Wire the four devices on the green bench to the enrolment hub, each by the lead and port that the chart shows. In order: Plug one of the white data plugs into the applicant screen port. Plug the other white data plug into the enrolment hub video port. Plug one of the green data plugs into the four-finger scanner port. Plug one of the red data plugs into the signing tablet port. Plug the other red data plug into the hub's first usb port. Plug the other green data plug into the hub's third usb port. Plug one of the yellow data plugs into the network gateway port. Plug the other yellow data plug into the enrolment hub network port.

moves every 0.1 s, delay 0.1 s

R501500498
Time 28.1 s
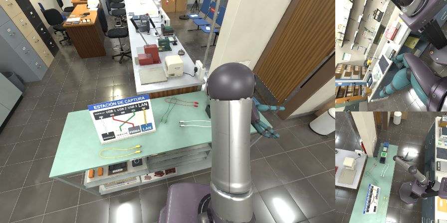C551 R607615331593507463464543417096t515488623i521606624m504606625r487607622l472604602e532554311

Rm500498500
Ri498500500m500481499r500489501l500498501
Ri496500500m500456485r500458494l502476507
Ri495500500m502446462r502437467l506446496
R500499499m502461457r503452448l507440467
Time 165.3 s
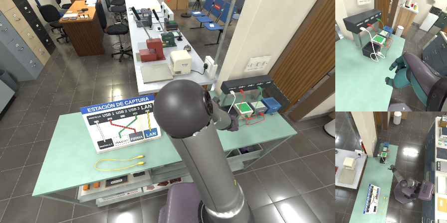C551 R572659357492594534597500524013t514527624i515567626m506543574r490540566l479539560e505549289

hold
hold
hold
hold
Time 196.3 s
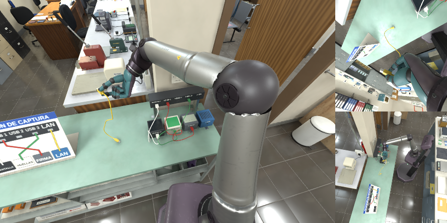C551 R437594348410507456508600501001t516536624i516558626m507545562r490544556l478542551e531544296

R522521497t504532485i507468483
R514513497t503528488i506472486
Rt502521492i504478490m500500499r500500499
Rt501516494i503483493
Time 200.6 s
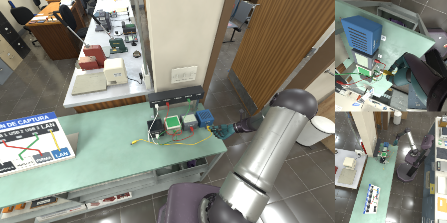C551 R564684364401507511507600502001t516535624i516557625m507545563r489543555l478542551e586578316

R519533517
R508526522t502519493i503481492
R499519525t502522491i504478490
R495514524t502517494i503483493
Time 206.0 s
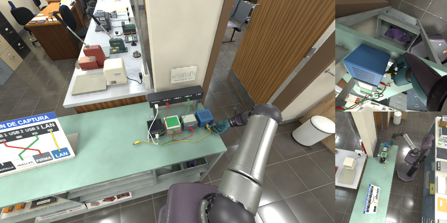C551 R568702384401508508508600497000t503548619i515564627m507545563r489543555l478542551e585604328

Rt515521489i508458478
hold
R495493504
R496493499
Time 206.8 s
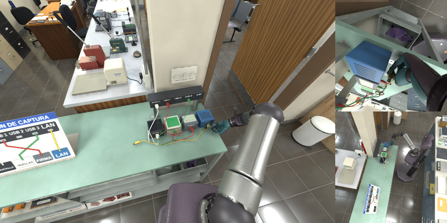C551 R567701382401507508507600498000t499553616i520535615m507545563r489543555l478542551e586601327

R504500484t508496504i497515511
R502500489t507496503
R501499494t505484508i496519511m500497512r501497511l501497509
Rt505483508
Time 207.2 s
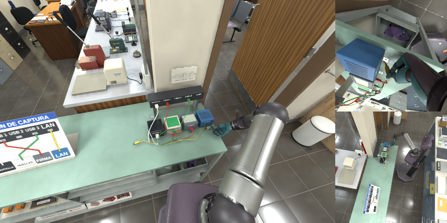C551 R569701377401507508507600498000t510556617i520533616m507546563r489543555l478542551e588599325

hold
Rt506491504
Rt507490504i498510504
Rt507493503i498508503
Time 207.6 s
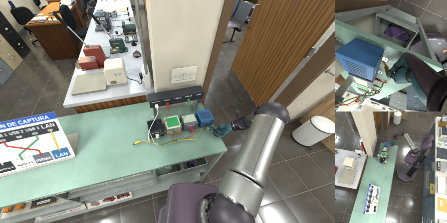C551 R569701377401507508507600498000t508550621i519540622m507543574r490540566l479539559e588599325

Rt507496502i499505502m500500499r500500499
Rt508498501i500503501m500500498r500500498l500500499
Rt508499501i500502501m500500497r500500497l500500498
Rt508503500i500499500m500500497l500500498
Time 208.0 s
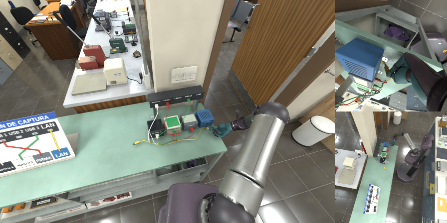C551 R569701377401507508507600498000t508550620i519539621m507544574r490540565l479539559e588599325

Rt508506498i501496498m500500497r500500497l501500497
Rt508503500i500499500m500500497r500500497
Rt508501501i500502501m500500497r499501498l500501498
Rt507499501i499503501m500500497r500500497l500501498
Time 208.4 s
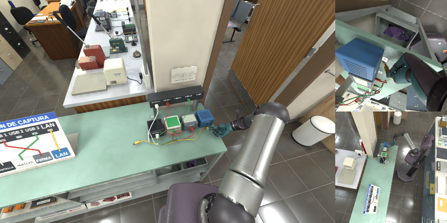C551 R569701377401507508507600498000t509551620i519538621m507544570r491540562l479539556e588599325

Rt506493504i499509503m500500497r500500497l500501498
Rt506491505i499511503m500500499r500501500l500501500
Rt506495503i500508502m500500498r499501499l500501499
Ri500507503m500500499r500501500l501500500
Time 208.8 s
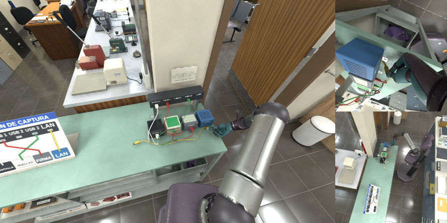C551 R569701377401507508507600498000t508548622i519540620m507544567r490541559l479541554e588599325

Rt506496502m500499500
Rt505495502i500506503r500500501l500499501
hold
Ri501506503m500500501l500500501
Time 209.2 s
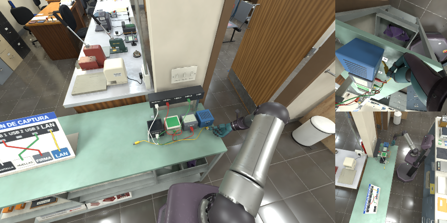C551 R569701377401507508507600498000t508549622i519541620m506544567r490541560l479540554e588599325

R502500496t504493503i501508504r500500501
R504500490t503486503i500516505m500499503r500500502l500500502
R507500485t503479503i499523504m500499504r500500503
R508499483t503480502i499523502m500500506r500501503
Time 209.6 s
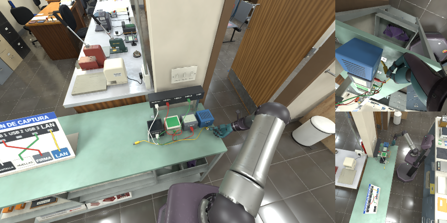C551 R570701375401507508507600498000t509541624i520550624m506543570r490541561l478540556e588599325

R510497481t502489500i499513500r500500502l500500502
R510494479i498505500r500500502
R510490477t501499500
R509487477t501499500i498500500r500499501l501500501
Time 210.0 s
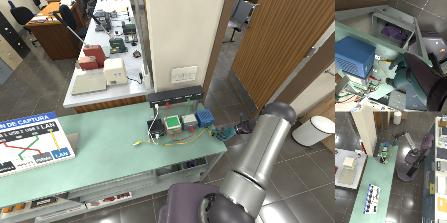C551 R573700369401507508507600498014t512526624i518568625m506544575r490541564l478540558e590596322

R506488482t501500500r500499501
R503492489t501500500i499500500
Rt501500500l500499501
Rt501500500r500500501
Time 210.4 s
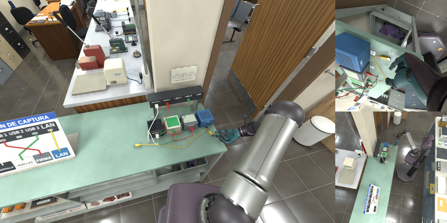C551 R575697364401507508507600498015t513526624i516568625m506544575r490541565l479540559e591592320

Ri499499500
Rt501500500
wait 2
R499498499496505499500t501502500
R499497499491510497500t501506499i501496499m500500498r500500499l500500499
R498495499484517495500t500501500i500501500m499500500r500499500l501500500
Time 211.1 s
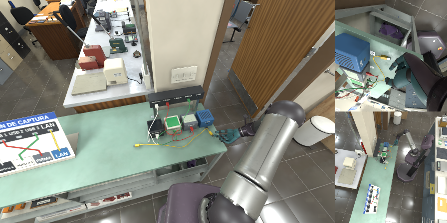C551 R575696364401508511508600496013t515527624i515567625m507544575r490541566l478539559e591591319

R497494500479522494500i500501501
R496493501476526493500i499501501m500500501
R495494501474528492500
R495494502474528492500t500499500r500501500
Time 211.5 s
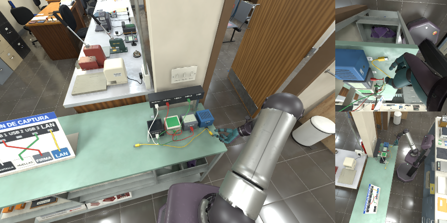C551 R575695365408520532510595470013t515528624i515567626m506544574r490540566l479539559e585584321

R495494503474528492500
R495494504474528492500
R494495504473529492500
R493496504473529493500
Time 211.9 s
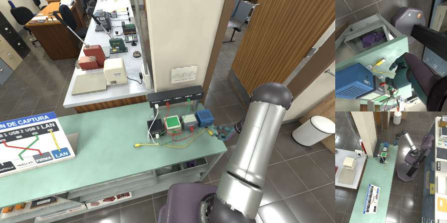C551 R574694367425542551504580440013t515527624i515567626m506544574r490540566l479539559e573576323

R493496505474529493500
R494497506474529492500
R494497507474528492500
R494497508473528492500
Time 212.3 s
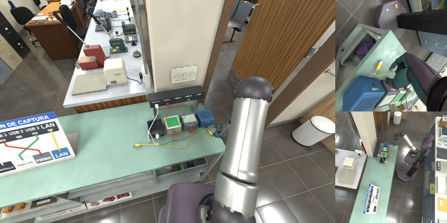C551 R573694369449565556485558420013t515527624i515567626m506544574r490540566l479539559e560574326

R494498508473529492500
R494500507473529492500
R494501507474529492500
R495501508474529492500
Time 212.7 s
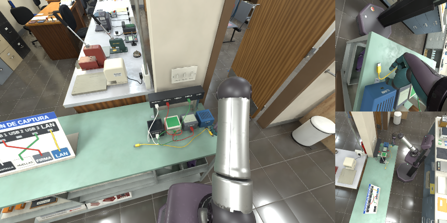C551 R572694371473585545461533414013t515527624i515567626m506544574r490540566l479539559e549577330

R495501509474529492500
R495502508473529493500
R496503508474529493500
R497504507475527493500
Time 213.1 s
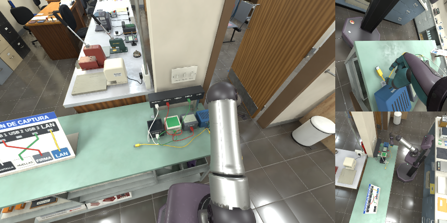C551 R571695374494597521436513425013t515527624i515567626m506544574r490540566l479539559e543585335

R497504507477525493500
R498503505482520494500
R499502503487515496500
R500501501493509498500
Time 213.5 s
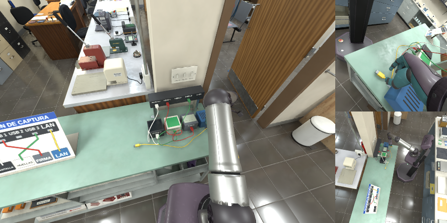C551 R570697375505600494416501445013t515527624i515567626m506544574r490540566l479539559e543597339

hold
R500500499499501500500
hold
hold
hold
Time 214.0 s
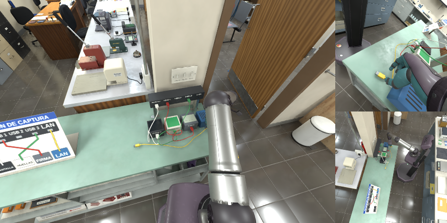C551 R570697375505599491415500448013t515527624i515567626m506544574r490540566l479539559e544599339

hold
R502510498501502500500
R503520498501504500500
R503525497501504501500
R502524498501503501500
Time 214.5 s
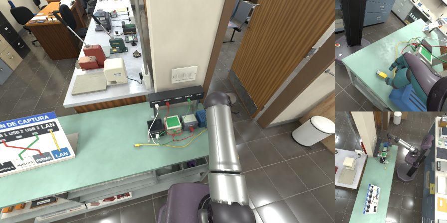C551 R571701375505600491413500450013t515527624i515567626m506544574r490540566l479539559e545600340

R501520497
R501517497501501500500e506509501
R501511498
hold
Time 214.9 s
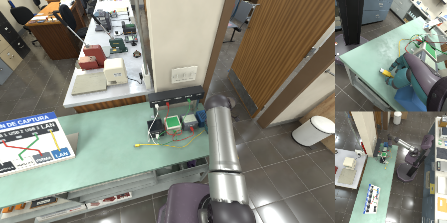C551 R571708375504600492412500452013t515527624i515567626m506544574r490540566l479539559e546605341

hold
hold
Rt500505500i500494500
R500499499
Rt500505500i501493500
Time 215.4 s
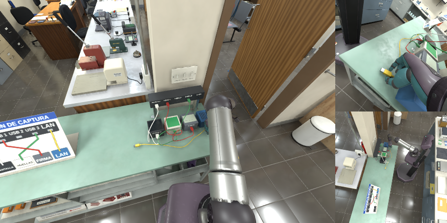C551 R571709375504600492412500452010t515529624i515565626m506544574r490540566l479539559e547605341

Rt500505500i501493500
Rt500504500i501494500
Rt500504499i501494498
R501500499t501514495i502485494m500500497r500500498l500500498
